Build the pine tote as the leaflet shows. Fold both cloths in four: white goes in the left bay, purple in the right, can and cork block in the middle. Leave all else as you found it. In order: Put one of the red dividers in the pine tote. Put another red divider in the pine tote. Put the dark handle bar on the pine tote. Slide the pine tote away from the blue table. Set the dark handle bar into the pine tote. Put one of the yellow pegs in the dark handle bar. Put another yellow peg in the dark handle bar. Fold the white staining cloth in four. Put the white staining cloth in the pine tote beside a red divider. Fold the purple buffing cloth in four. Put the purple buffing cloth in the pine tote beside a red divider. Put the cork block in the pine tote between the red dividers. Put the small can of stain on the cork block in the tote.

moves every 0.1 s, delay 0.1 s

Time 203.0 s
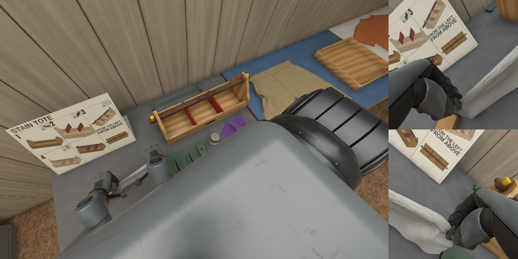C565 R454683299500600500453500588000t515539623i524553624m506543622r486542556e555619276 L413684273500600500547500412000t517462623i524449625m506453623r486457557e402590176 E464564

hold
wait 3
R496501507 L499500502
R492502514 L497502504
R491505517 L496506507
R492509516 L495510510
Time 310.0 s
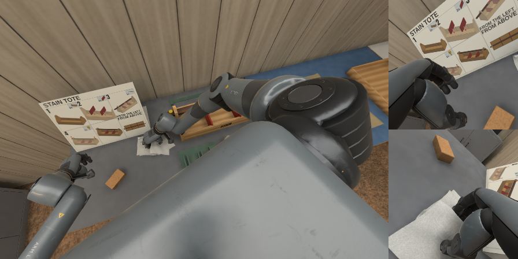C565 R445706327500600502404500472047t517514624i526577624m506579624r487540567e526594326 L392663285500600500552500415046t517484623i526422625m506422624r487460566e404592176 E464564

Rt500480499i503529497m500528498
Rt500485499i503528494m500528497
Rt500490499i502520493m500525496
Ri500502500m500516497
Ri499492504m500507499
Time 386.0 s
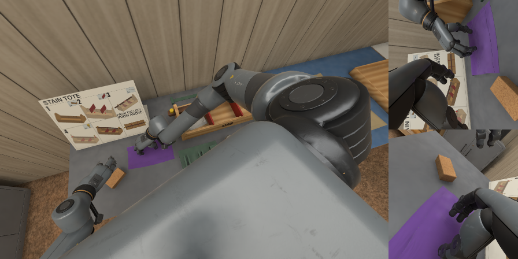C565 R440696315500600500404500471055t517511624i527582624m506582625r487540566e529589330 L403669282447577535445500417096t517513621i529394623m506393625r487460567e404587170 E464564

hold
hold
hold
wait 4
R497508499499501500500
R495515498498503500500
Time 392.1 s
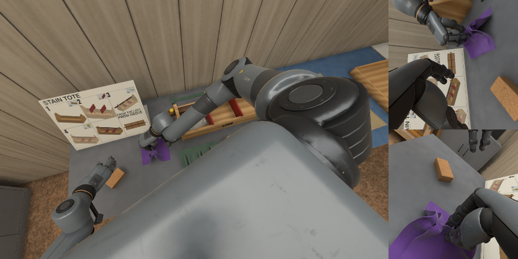C565 R445691316500600498404499473000t516536624i524553626m506552625r486543556e536586333 L403669282447577535445500417096t517513621i529394623m506393625r487460567e404587170 E464564

hold
hold
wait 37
R500479500500504500500
R501458499500508500500
R504450499500509501500e530486509
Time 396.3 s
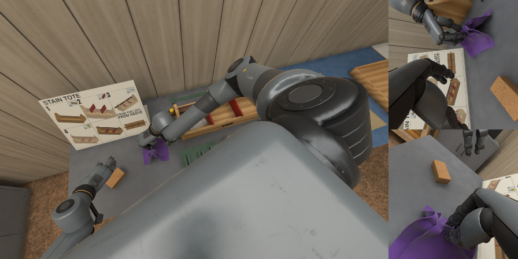C565 R445682316500600498402499479000t516536624i524553626m506552625r486543556e542585334 L403669282447577535445500417096t517513621i529394623m506393625r487460567e404587170 E464564

R510453499500510501500e532487506
R525461500501513502500e546494497
R540472501503514503500
R551481502503515504500
R555487503503515505500
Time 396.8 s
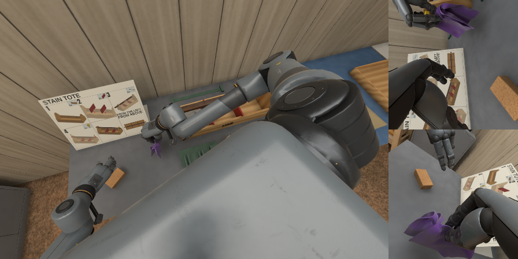C565 R460663317495600502400495502000t516536624i524553626m506552625r486543556e569581330 L403669282447577535445500417096t517513621i529394623m506393625r487460567e404587170 E464564

R557491503504515505500
R556492503504515505500
R555493504504515505500
R554494506504515506500
R553495508503514506500
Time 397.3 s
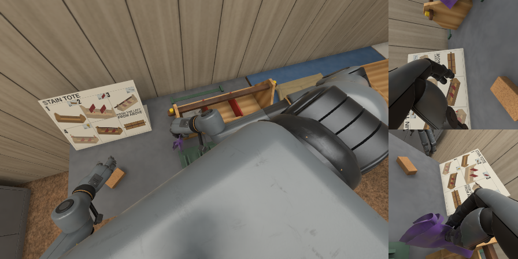C565 R489658320487598512406484529000t515536624i524553626m506552625r486543556e599575308 L403669282447577535445500417096t517513621i529394623m506393625r487460567e403587170 E464564

R553496509503514505500
R553497511503515505500e532491433
R553497512503515505500e525499418
R554498514504515504500
R555498516504514504500
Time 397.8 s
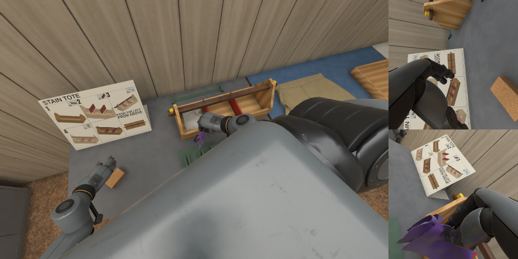C565 R516655327481596521418473551000t515536624i524553626m506552625r486543556e613571271 L403669282447577535445500417096t517513621i529394623m506393625r487460567e403587170 E464564

R555498518503514503500
R554499520502514503500
R552498521502513504500
R552497522503513504500
R551496521503513504500
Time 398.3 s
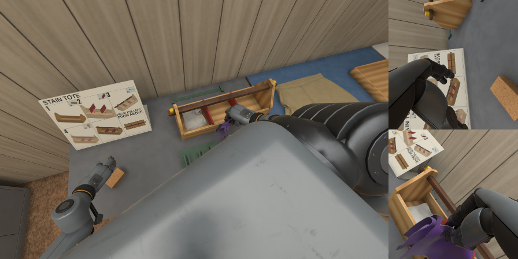C565 R545653339481593531435464567000t515536624i524553626m506552626r486543556e603578238 L403669282447577535445500417096t517513621i529394623m506393625r487460567e403587170 E464564

R550495520503513504500
R550494519503513504500i498477489
R550493518503514504500
R550493517504514504500
R551493516504514504500e488512497
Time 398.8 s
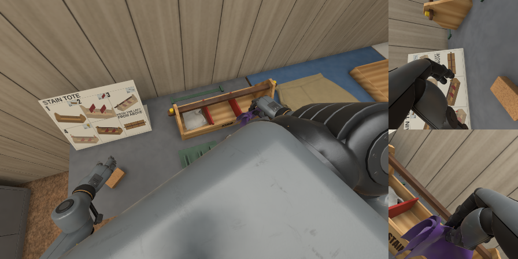C565 R573649349482589541457455578000t514536624i524553626m506552626r486543556e597584232 L403669282447577535445500417096t517513621i529394623m506393625r487460567e403587170 E464564

R551492516503514504500e491512501
R549492516503514504500e494510504
R531495510502509502500
R511498504
hold
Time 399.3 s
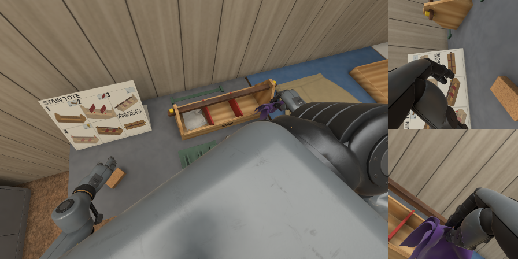C565 R592647355485587547474450583000t514536624i524553626m506552626r486543556e594587233 L403669282446577535445500417096t517513621i529394623m506393625r487460567e403587170 E464564

hold
R499500499
hold
R500502500 L500502500
R500507500e499509500 L500507500e500507500
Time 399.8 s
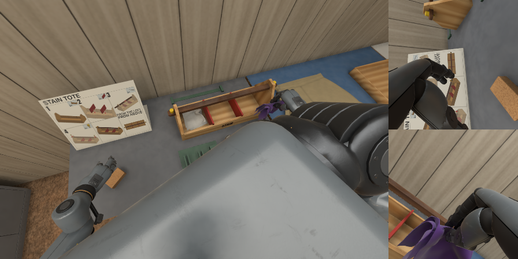C565 R592647355485587547474450583000t514536624i524553626m506552626r486543556e594588233 L403669282447577535445500417096t517513621i529394623m506393625r487460567e404587170 E464564

R500515500e499517499 L500515500e499515500
R500522500e499522500 L500522500e501522500
R500525500e498523501 L500525500e503525500
R500523500e499522501 L500523500e502523500
R500522500e499521500 L500522500e501521500
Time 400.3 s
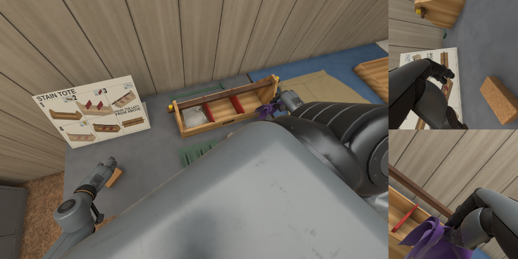C565 R592648355485587547474450583000t514536624i524553626m506552626r486543556e593589233 L403671282447577535445500417096t517513621i529394623m506393625r487460567e405588170 E464564

R500519500e500519500 L500519500e500519500
R500519500e500519500 L500518500e500519499
R500515500e502517499 L500515499e497516499
Re503510498 L500508499e495509500
R500501500 L500502500e496502500
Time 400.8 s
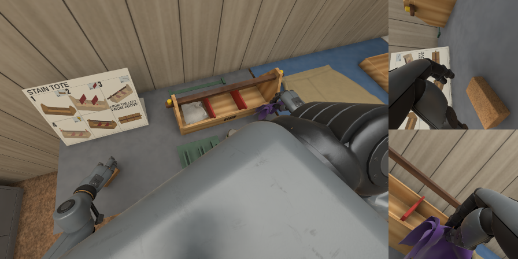C565 R592647355485587547474450583000t514536624i524553626m506552626r486543556e594588233 L403669282446577535445500417096t517513621i529394623m506393625r487460567e404587169 E464564

hold
hold
hold
hold
L500500500
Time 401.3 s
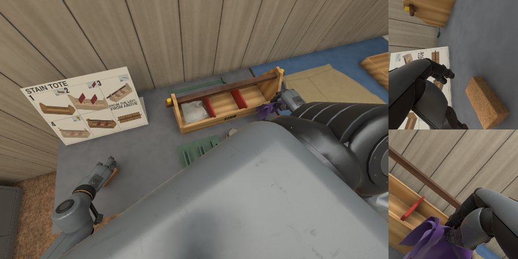C565 R592646355485587547474450583000t514536624i524553626m506552626r486543556e594588233 L403669282446577535445500417096t517513621i529394623m506393625r487460567e403587170 E464564

hold
hold
hold
hold
hold
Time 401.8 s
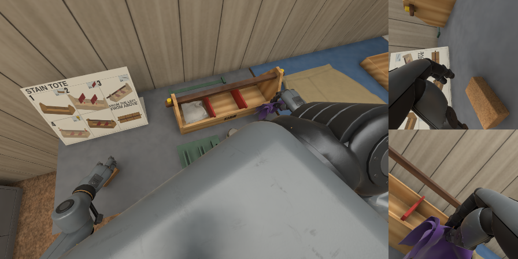C565 R592646355485587547474450583000t514536624i524553626m506552626r486543556e594588233 L403669282447577535445500417096t517513621i529394623m506393625r487460567e403587170 E464564

hold
hold
hold
hold
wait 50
R500502502501500501500
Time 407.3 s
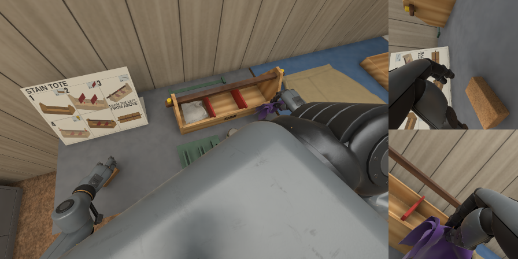C565 R592646355485587547474450583000t514536624i524553626m506552626r486543556e594588233 L403669282447577535445500417096t517513621i529394623m506393625r487460567e403587170 E464564

R497510512503500502500
R493519523506501502500
R491523528507500502500
R491524529507500502500m500479487
R491523528506500502500
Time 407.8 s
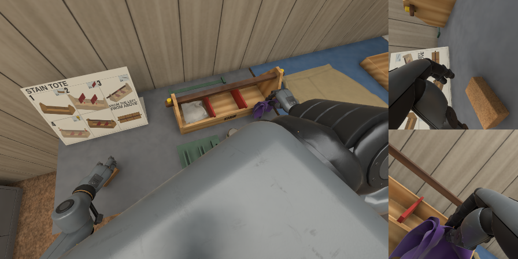C565 R589654365482582555475442578000t514536624i524553626m506552626r486543556e585602243 L403669282447577535445500417096t517513621i529394623m506393625r487460567e403587170 E464564

R491521526505500502500
R492519526t508540479
R492518525
R493517524
R493517523
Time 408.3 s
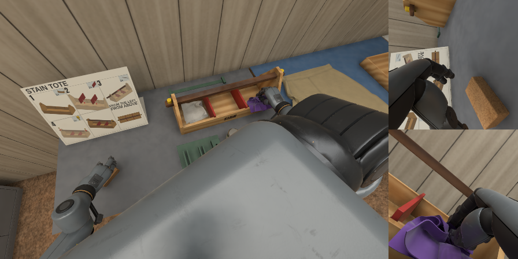C565 R585665380480578560477437574000t514536624i524553626m506552626r486543556e579610259 L403669282447577535445500417096t517513621i529394623m506393625r487460567e403587170 E464564

R493516522
R493515522
R493514521
R494513520499500499500
R495512518496501498500
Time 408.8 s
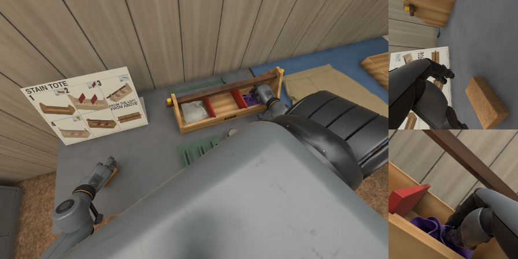C565 R581673392481578560477437574000t514536624i524553626m506552626r486543556e574613274 L403669282447577535445500417096t517513621i529394623m506393625r487460567e403587170 E464564

R496511514494501498500
R497507508496500499500
hold
hold
hold
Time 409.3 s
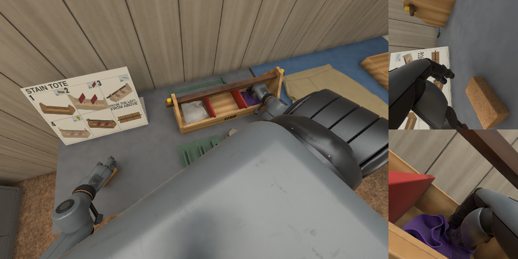C565 R579677397482581555476442578000t514536624i524553626m506552626r486543556e575612279 L403669282447577535445500417096t517513621i529394623m506393625r487460567e403587170 E464564

hold
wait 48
Rt507532485i499483492m500485490r500499502
Rt504513495i500501499m500499496r500498506
Rt503495499i501511499m500511498r500499507
R500500500t502490500i501513500m500513499r500500507
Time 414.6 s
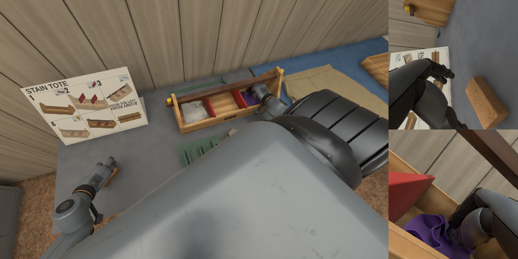C565 R579677397482581555476442578001t515538623i524556626m506555625r487541560e575612279 L403669282447577535445500417096t517513621i529394623m506393625r487460567e403587170 E464564

Rt502487501i501511499m500512500r500499505
Ri500505500m500506501
Rt500494501i500500499m500501501
Ri500499500
Rt499495501m500499500
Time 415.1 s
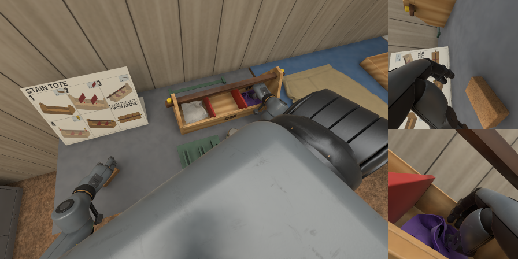C565 R579677397482581555476442578022t517528623i525567624m506567625r487540566e575612279 L403669282447577535445500417096t517513621i529394623m506393625r487460567e403587170 E464564

R501500500
R501498498
R502496495502500500500
R503492490504500501500
R505488484505500502500t500499500
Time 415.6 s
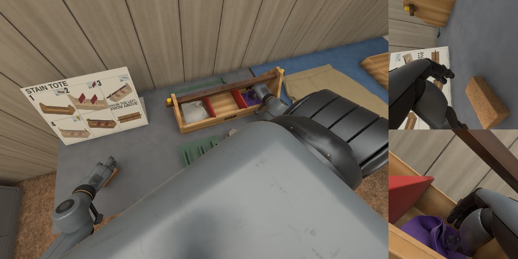C565 R580676396482580557476440577025t517524624i525566625m506566625r487540566e575613275 L403669282447577535445500417096t517513621i529394623m506393625r487460567e403587170 E464564

R507485478504500502500t500502500
R508483474t500503500
R509480471t500503500
R509478470
R510477468500500500500
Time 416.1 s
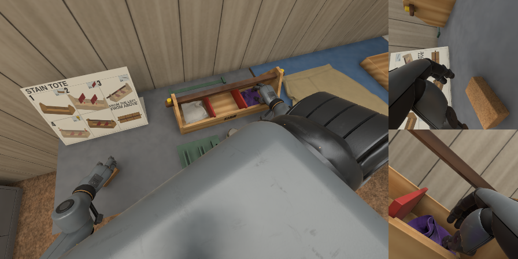C565 R584666382481578560477437574023t517527624i525566625m506566625r487540566e580610258 L403669282446577535445500417096t517513621i529394623m506393625r487460567e403587170 E464564

R510475467499500499500
R511473466496500499500
R511471466493500498500e522470464
R511470466492500498500
R511471467492500498500
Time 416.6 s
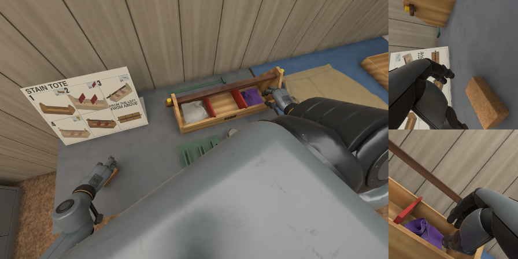C565 R590652364484583554476444579023t517527624i525566625m506566625r487540566e590595238 L403669282446577535445500417096t517513621i529394623m506393625r487460567e403587170 E464564

R507481478494499499500
R502493492
R500499500500500500500
hold
hold
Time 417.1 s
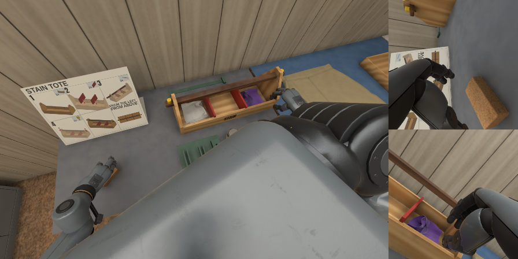C565 R592646356485586548475450583023t517527624i525566625m506566625r487540566e594587233 L403669282447577535445500417096t517513621i529394623m506393625r487460567e403587170 E464564

R500500500
hold
hold
hold
hold
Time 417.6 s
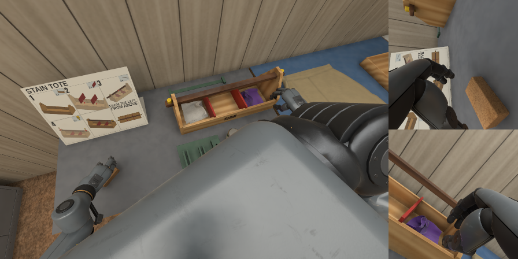C565 R592646356485586548475450583023t517527624i525566625m506566625r487540566e594588233 L403669282447577535445500417096t517513621i529394623m506393625r487460567e403587170 E464564

hold
hold
hold
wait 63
R499511513503500501500t500506500i500495500m500495500
R498522526506500502500
